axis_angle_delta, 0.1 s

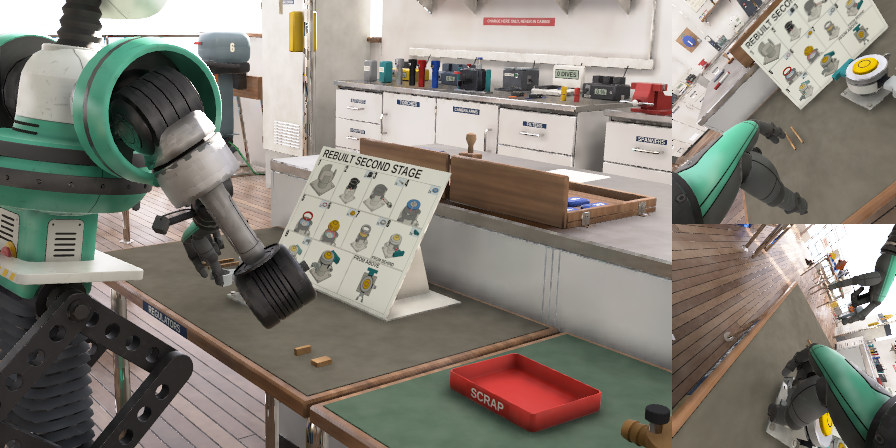R 349 104 69, 32 -4 -95, 11 99 -1, 29, tips 15 16 124, 15 76 125, 7 43 74, -10 40 66, -22 39 59. L 400 360 162, 0 1 -100, -97 26 0, 92, tips 15 7 124, 24 -101 125, 6 -100 125, -10 -40 66, -21 -39 60. Base. Camera -546 -1234 545, 65 72 -23, 74 -67 1

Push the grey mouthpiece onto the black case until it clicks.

right position: 0.0 0.0 -0.2; rotation: -0.05 1.00 0.00 1.1; gripper: 1.5; thumb: 0.0 1.0 0.0; index: 0.0 -1.2 0.0; middle: 0.0 0.0 0.0; ring: 0.0 0.0 0.0; little: 0.1 0.0 -0.1
left position: 0.0 0.0 0.0; gripper: 9.3; thumb: 0.0 0.0 0.0; middle: 0.0 0.0 0.0; ring: 0.0 0.0 0.0; little: 0.0 0.0 0.0
base: 0.0 0.0 0.0
